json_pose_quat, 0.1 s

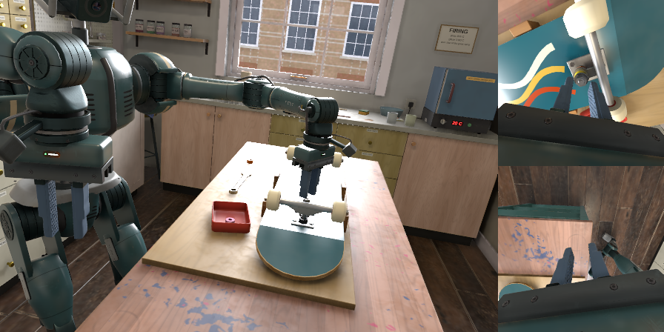R 520 -327 238, 0 0 -100, -77 -63 0, 26. L 584 267 139, -1 0 -100, -17 -99 0, 26. Base. Camera 946 -551 492, -53 78 -32, 81 58 10
{"right": {"position": [0.520, -0.327, 0.238], "rotation": [0.000, 0.904, -0.428, -0.002], "gripper": 0.026}, "left": {"position": [0.584, 0.267, 0.139], "rotation": [0.001, -0.996, 0.085, 0.006], "gripper": 0.026}, "base": [0.000, 0.000, 0.000]}

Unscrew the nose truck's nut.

{"right": {"rotation": [0.000, 0.770, -0.637, -0.002]}, "left": {"position": [0.579, 0.272, 0.175], "rotation": [0.000, -0.996, 0.085, 0.005]}}
